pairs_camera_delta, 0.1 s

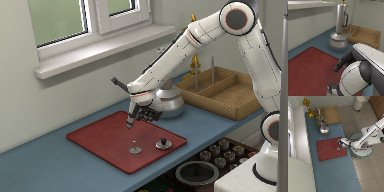R -35 96 1794, -34 70 63, 56 -39 73, 22, tips 21 36 177, 22 97 178, 9 62 106, -14 57 93, -31 55 85. Camera 951, -8 -91 -41

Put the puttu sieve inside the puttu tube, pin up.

position x=-1 y=+42 z=+5 rotation rx=-0.7 ry=-0.3 rz=-0.5 grip=+1 thumb thumb_x=+0 thumb_y=+0 thumb_z=+0 index index_x=-1 index_y=+0 index_z=+0 middle middle_x=+0 middle_y=+0 middle_z=+0 ring ring_x=+0 ring_y=+0 ring_z=+0 little little_x=+0 little_y=+0 little_z=+0
